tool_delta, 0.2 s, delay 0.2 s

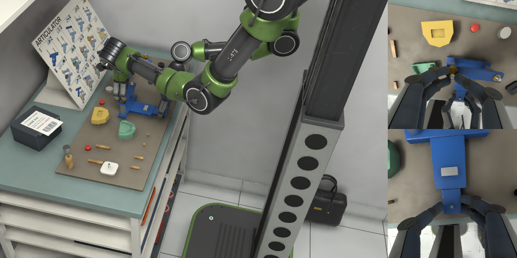R -36 1058 1221, -20 98 4, 21 1 98, 28, tips 0 -23 145, 12 22 145, -12 22 145. L -174 979 1201, 0 100 0, 16 0 99, 7, tips 0 12 141, 12 -14 145, -12 -9 145. Base. Camera 1947, 5 68 73, 100 -8 0

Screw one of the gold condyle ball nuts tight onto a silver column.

R500500500500500500485t500524490i500480492m500480493 L501500504501500519493t500484493i500517493m500514493 B500500500
